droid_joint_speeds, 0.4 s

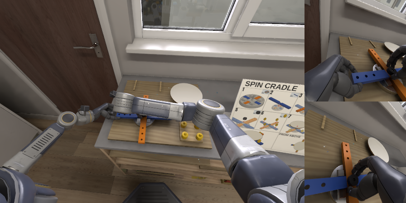R joints -7 66 -80 79 30 -110 110, 480 47 69, 0 0 -100, 81 -59 0, 36, tips 15 21 125, 24 72 125, 6 72 125, -10 40 64, -22 39 57. L joints 83 55 -102 92 107 -36 2, 485 187 49, -2 -80 -60, -100 3 0, 13, tips 16 -27 124, 16 -66 125, 6 -45 63, -10 -43 56, -22 -42 51. Torso joints 607. Base. Head 0 50. Camera 111 2 604, 65 0 -76, 0 -100 0

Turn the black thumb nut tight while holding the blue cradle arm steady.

[0.26, 0.00, -0.15, 0.30, -0.05, 0.33, -0.47, 0.62, 0.000, 0.000, 0.000, 0.000, 0.000, 0.000, 0.000, 0.000, 0.000, 0.000, 0.000, 0.004, -0.001, 0.000, 0.005, 0.00, 0.00, 0.00, 0.00, 0.00, 0.00, 0.01, 1.00, 0.000, 0.000, 0.000, 0.000, 0.000, 0.000, 0.000, 0.000, 0.000, 0.000, 0.000, 0.000, 0.000, 0.000, 0.000, 0.000, 0.000, 0.000, 0.000, 0.00, 0.00]
